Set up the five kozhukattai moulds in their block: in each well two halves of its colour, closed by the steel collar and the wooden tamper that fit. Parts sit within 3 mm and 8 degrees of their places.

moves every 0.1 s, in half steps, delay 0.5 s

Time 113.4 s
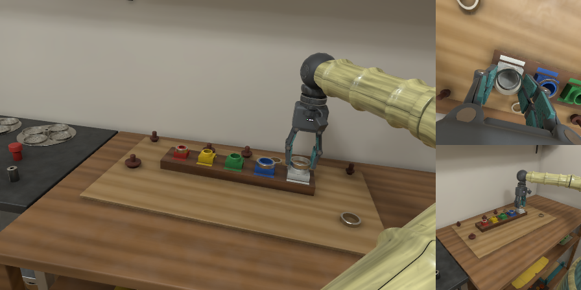C525 R562591438500600499403500523053e586535321

R497508499
R498506501
R498504501
hold
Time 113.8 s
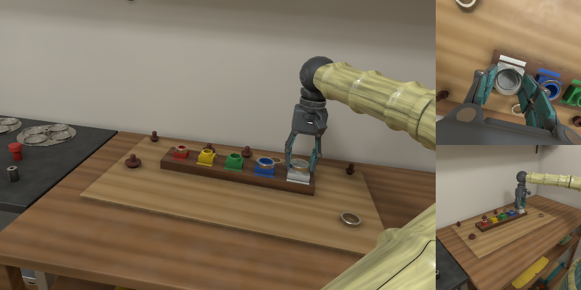C525 R562593438500600499403501523053e586535321

R497500499
hold
hold
hold
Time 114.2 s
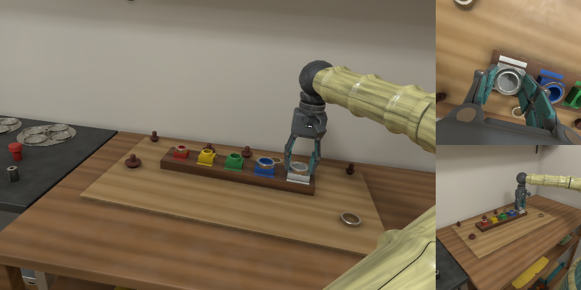C525 R562595438500600499403501523053e586536321

R500500500500500500510
hold
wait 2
R497498499
R497486499
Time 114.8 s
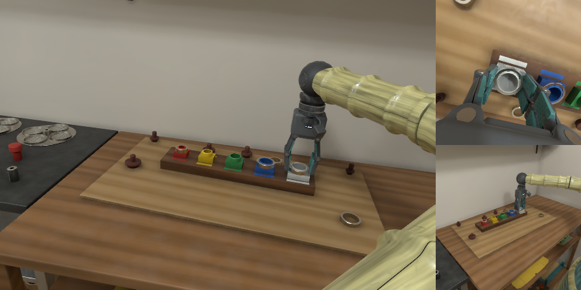C525 R562596438500600499403501523053e586536321

R499470498500500500494
R505460488e503494488
R514462473e512500474
R529474450e523506451
R543488428e536516427
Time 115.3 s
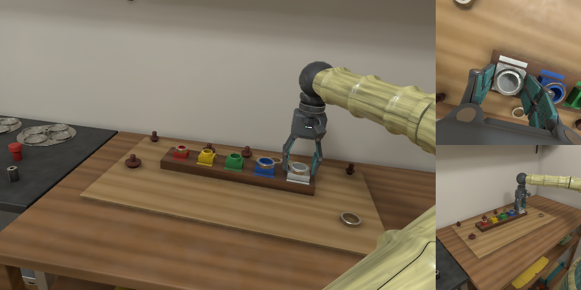C525 R562596438500600499403501523063e586536321

R549496414e541528415
R552498410e540534414
R551504413
R551508413
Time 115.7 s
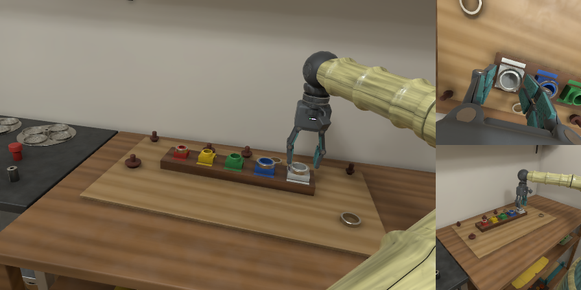C525 R563589435500600499403501523057e587535318

R544516421
R536526436
R523530460
R511526481
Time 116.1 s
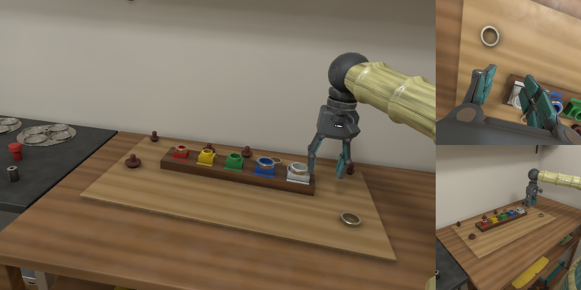C525 R573587418500600500403500523057e595540301

R503516492
R499506498
hold
hold
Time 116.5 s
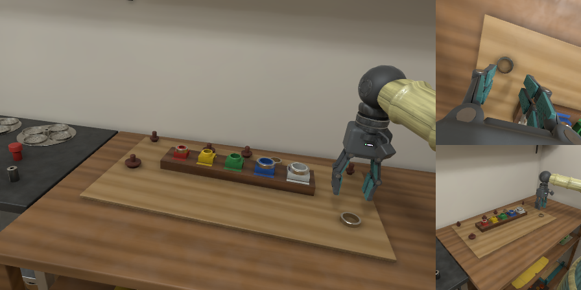C525 R583591402500600500403500523057e601549284

R498512501
R497528499
R499540498e505520497
R500544500
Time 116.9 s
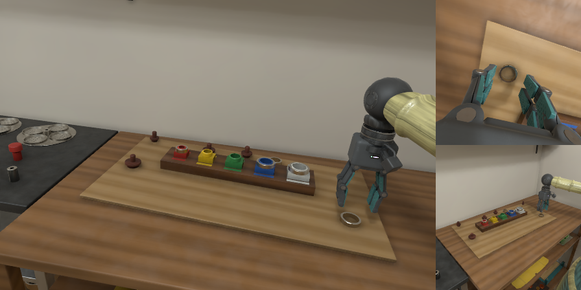C525 R584595399500600499403500523058e602552281

R498538501
R497526499
R497510499
hold
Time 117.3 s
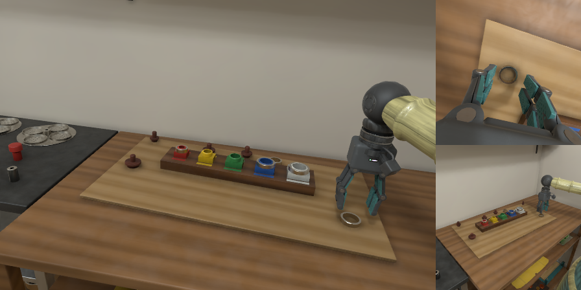C525 R584598399500600499403500523057e603553281

hold
R498498501500500500481
hold
hold
